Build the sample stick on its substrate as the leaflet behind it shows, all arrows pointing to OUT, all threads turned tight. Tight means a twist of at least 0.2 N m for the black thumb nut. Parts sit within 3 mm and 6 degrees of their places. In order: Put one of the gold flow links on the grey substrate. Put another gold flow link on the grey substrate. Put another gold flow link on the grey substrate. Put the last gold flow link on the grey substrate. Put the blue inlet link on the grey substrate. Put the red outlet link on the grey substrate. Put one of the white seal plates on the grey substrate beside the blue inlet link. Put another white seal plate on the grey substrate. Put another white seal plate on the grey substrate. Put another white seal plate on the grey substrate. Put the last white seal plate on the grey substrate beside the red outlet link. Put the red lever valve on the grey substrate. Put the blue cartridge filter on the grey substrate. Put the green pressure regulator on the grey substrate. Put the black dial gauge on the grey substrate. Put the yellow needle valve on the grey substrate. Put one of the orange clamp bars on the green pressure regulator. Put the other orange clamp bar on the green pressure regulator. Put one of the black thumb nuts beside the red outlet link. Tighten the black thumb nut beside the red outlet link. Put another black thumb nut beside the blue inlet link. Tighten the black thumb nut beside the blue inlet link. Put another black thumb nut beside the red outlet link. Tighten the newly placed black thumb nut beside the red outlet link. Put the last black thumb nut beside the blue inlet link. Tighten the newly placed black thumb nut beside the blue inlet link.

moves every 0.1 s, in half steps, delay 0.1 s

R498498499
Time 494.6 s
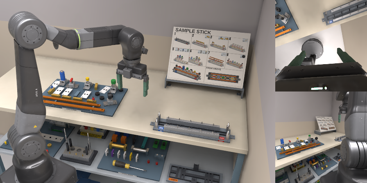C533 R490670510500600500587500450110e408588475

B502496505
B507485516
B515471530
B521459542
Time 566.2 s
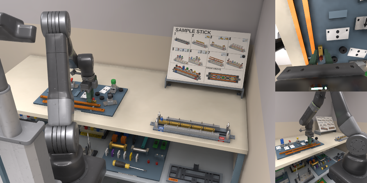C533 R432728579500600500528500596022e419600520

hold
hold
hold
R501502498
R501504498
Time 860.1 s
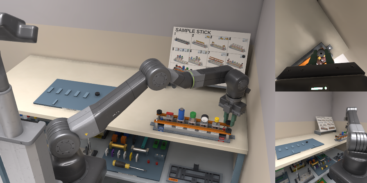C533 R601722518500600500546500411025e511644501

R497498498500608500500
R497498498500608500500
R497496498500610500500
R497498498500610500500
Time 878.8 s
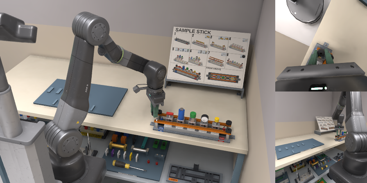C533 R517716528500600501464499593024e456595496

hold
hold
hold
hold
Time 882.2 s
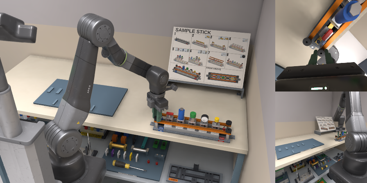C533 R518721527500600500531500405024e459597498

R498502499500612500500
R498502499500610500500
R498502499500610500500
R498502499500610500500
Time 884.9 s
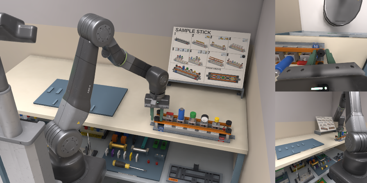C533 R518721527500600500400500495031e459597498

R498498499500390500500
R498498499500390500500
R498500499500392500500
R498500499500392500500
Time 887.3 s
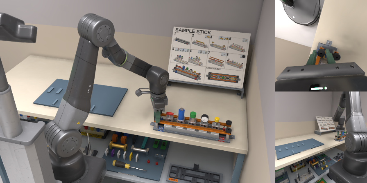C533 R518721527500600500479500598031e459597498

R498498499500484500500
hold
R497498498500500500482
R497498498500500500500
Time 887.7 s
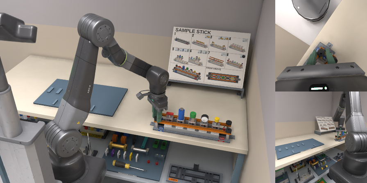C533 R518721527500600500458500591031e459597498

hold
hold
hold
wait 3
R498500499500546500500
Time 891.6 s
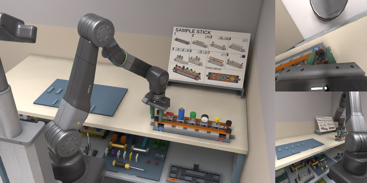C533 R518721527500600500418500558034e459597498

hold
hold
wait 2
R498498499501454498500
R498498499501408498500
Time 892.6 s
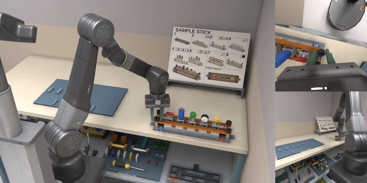C533 R518721527500600500403500475031e459597498

R498498499500390500500
R498498499500390500500
R498498499500392500500
R498498499500392500500
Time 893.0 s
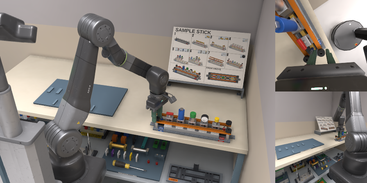C533 R518721527500600500454500411031e459597498

R498498499500390500500
R498500499500390500500
R497500498500392500500
R497498498500392500500
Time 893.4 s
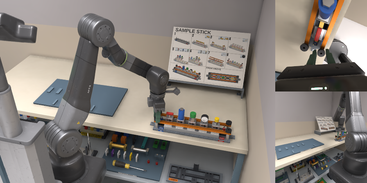C533 R518721527500600500525500403031e459597498

R498498499500390500500
R497498501501390498500
R497498501501392498500
R498498499500392500500
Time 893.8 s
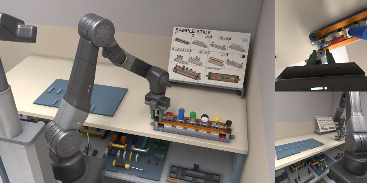C533 R518721527500600500593500463031e459597497

R498500499498390499500
R498500499500390500500
R498498499500390500500
R498498499501392498500
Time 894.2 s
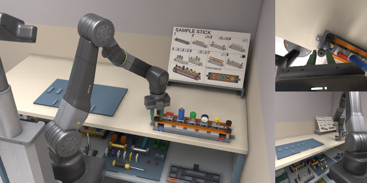C533 R518721527500600500590500544031e459597498

R498498499501392498500
R498498499500394500500
R498500499500412500500
R498500499500436500500
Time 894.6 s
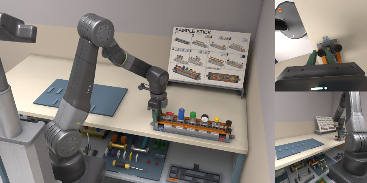C533 R518721527500600500530500595031e459597498

R497498498500466500500
hold
hold
R498498499500500500482
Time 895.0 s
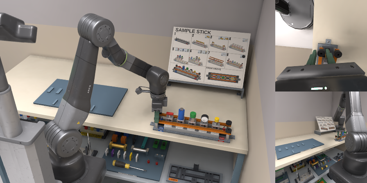C533 R518721527500600500509500600031e459597498

hold
hold
R498500499
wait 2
R498500499500546500500
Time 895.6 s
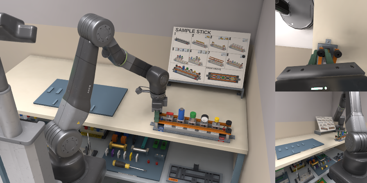C533 R518721527500600500509500600024e459597498

R498500499500594500500
R498500499500608500500
R498500499500608500500
R498500499500610500500
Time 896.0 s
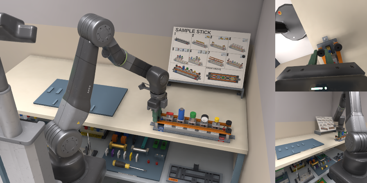C533 R518721527500600500568500573024e459597498

R498500499500610500500
R498500499500608500500
R498500499500608500500
R498500499500610500500
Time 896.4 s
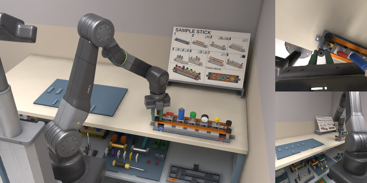C533 R518721527500600500600500499024e459597498

R498500499500610500500
R498500499500610500500
R498500499500610500500
R497500498500608500500
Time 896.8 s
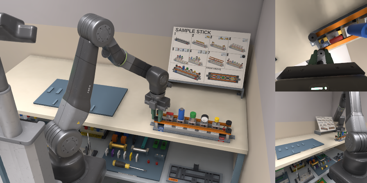C533 R518721527500600500566500425024e459597498

R497500498500608500500
R497500498500610500500
R498500499500610500500
R497500501502610501500
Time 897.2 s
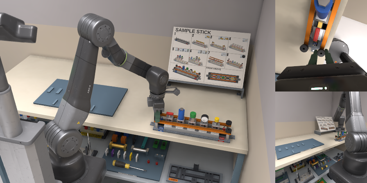C533 R518721527500600500488500401024e459597498

R497500501502610501500
R497500501500608500500
R497500501500608500500
R497500501502610501500
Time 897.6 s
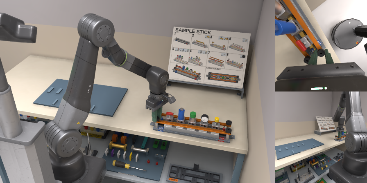C533 R518721527500600500419500442024e459597498

R497500501500610500500
R497500501500610500500
R497500501500606500500
R497500501500586500500
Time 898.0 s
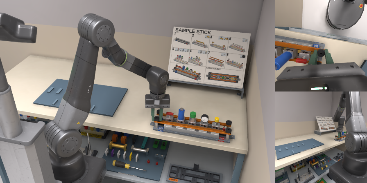C533 R518721527500600500402500521024e459597498

R497500501500564500510
R497500501500536500507
hold
hold
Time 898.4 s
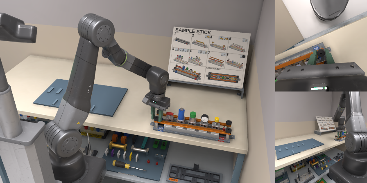C533 R518721527500600500418500558034e459597498

hold
hold
hold
hold
R498498499501454498500
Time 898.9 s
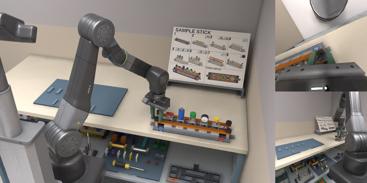C533 R518721527500600500418500557031e459597498

R498498499501408498500
R498498499500392500500
R498498499500390500500
R498500499500390500500
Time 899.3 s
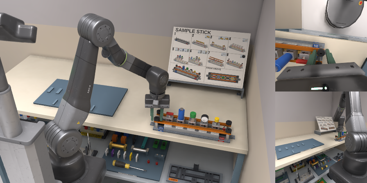C533 R518721527500600500401500485031e459597498

R498500499500392500500
R498498499500392500500
R498498499500390500500
R498498499500390500500
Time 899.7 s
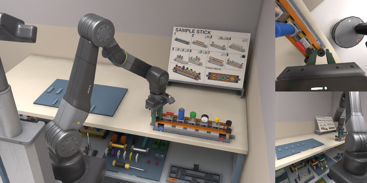C533 R518721527500600500445500416031e459597498

R498498499500392500500
R497498498500392500500
R497500498500390500500
R498500499500390500500
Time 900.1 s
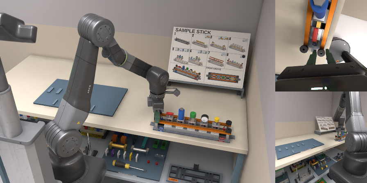C533 R518721527500600500525500403031e459597498

R498498499500392500500
R498498499500392500500
R498498499500390500500
R498500499501390498500
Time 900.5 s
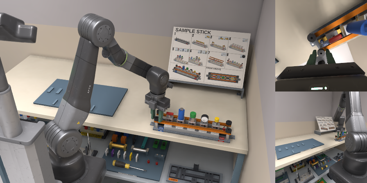C533 R518721527499600500589500454031e459597498

R498500499501392498500
R498498499500392500500
R497498501500390500500
R498498499500390500500
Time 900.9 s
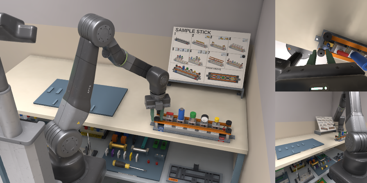C533 R518721527500600500594500535031e459597498

R498498499500390500500
R498498499501392498500
R498500499501396498500
R497498498500412500500
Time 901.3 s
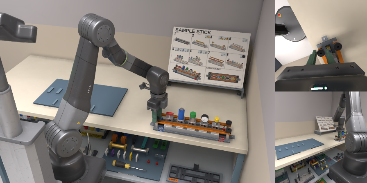C533 R518721527500600500547500588031e459597498

R498498499500436500500
R498498499500466500500
hold
hold
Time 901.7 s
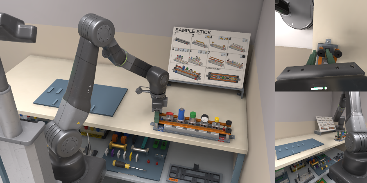C533 R518721527500600500509500600031e459597498

R497500501501500498482
hold
R498498499
hold
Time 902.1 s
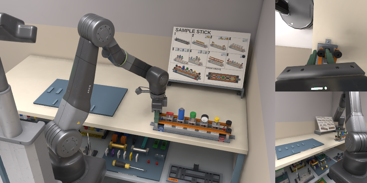C533 R518721527500600500509500600024e459597498

hold
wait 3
R498498499500546500500
R498498499500594500500
R498498499500608500500
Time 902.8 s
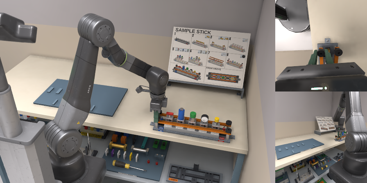C533 R518721527500600500543500591024e459597498

R498498499500608500500
R498498499500608500500
R498498499500610500500
R498498499500610500500
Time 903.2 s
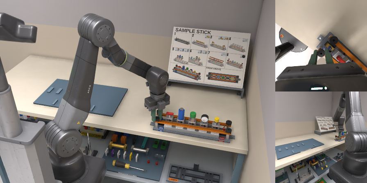C533 R518721527500600500592500540024e459597498

R498498499500610500500
R498498499500608500500
R498498499500608500500
R497498498500610500500
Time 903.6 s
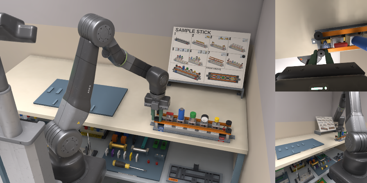C533 R518721527500600500586500449024e459597498

R497498498500610500500
R497498498500610500500
R497498498500610500500
R497498498500608500500
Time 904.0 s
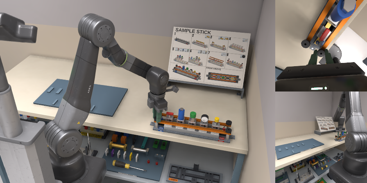C533 R518721527500600500530500404024e459597498

R496498500500608500500
R496498500500610500500
R497498501500610500500
R497498501500610500500
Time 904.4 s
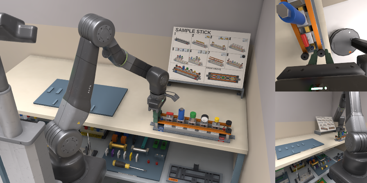C533 R518721527500600500440500420024e459597498

R497498501500608500500
R497498501500608500500
R497498501500610500500
R497498501500610500500
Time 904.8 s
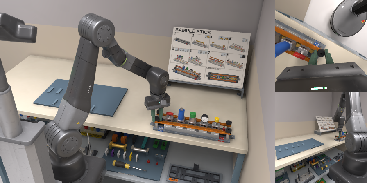C533 R518721527500600500400500490024e459597498

R497498501500606500500
R497498501500588500500
R497498501500564500510
R497498501500534500507
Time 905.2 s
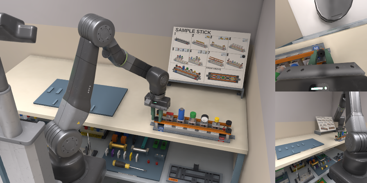C533 R518722527500600500416500554024e459597498

hold
hold
hold
R498498499
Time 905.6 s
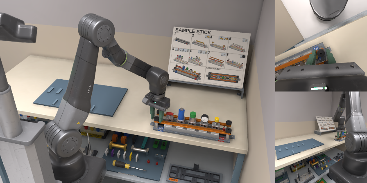C533 R518721527500600500418500557031e459597498

hold
hold
R498498499500454500500
R498498499500408500500
R498500499500392500500
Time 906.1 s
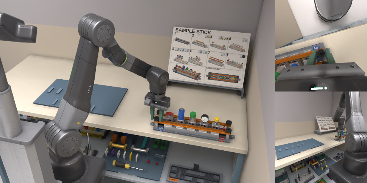C533 R518721527500600500404500526031e459597498

R498500499501392498500
R498498499501390498500
R497498498500390500500
R498498499500392500500
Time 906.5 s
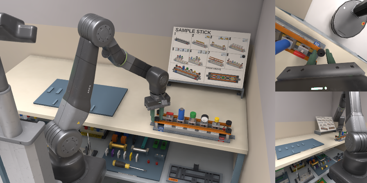C533 R518721527500600500411500455031e459597498

R498498499500392500500
R498498499500390500500
R497500501500390500500
R498500499500392500500
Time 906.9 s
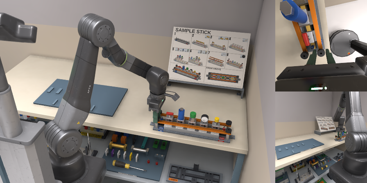C533 R518721527500600500484500401031e459597498

R498498499500392500500
R498498499500390500500
R498498499500390500500
R498498499500392500500
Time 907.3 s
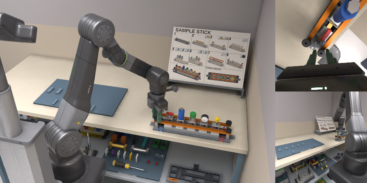C533 R518721527500600500562500422031e459597498

R498498499501392498500
R497500498501390498500
R497500498500390500500
R497498501500390500500
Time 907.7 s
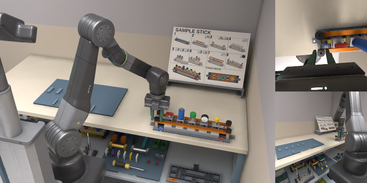C533 R518721527500600500599500483031e459597498

R498498499500392500500
R498498499500392500500
R498498499501390498500
R498498499501390498500
